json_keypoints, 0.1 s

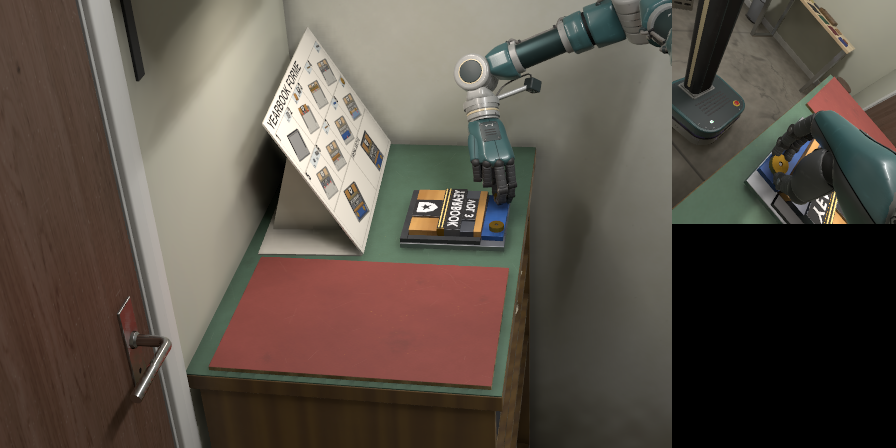R 366 -436 37, -1 7 -100, -17 98 7, 15, tips 10 32 124, 25 61 125, 7 63 125, -10 41 57, -22 41 52. Base. Camera 475 1349 1096, 9 -85 -52, -99 -6 -9
{"arm": {"points": [367.7, -443.9, 157.1, 369.2, -453.5, 36.2, 363.1, -418.7, 38.5], "thumb": [9.7, 31.5, 123.6], "index": [24.9, 60.8, 125.4], "middle": [6.6, 63.0, 125.0], "ring": [-9.9, 41.0, 57.3], "little": [-21.7, 40.8, 52.1]}, "base": [0.0, 0.0, 0.000]}

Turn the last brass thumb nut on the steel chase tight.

{"arm": {"points": [367.4, -445.1, 156.2, 368.1, -446.5, 35.8, 365.0, -426.3, 37.3], "thumb": [21.7, 61.5, 111.6], "index": [21.2, 45.8, 119.6], "middle": [5.0, 48.1, 117.4], "ring": [-10.0, 41.1, 56.9], "little": [-21.5, 41.2, 51.2]}}
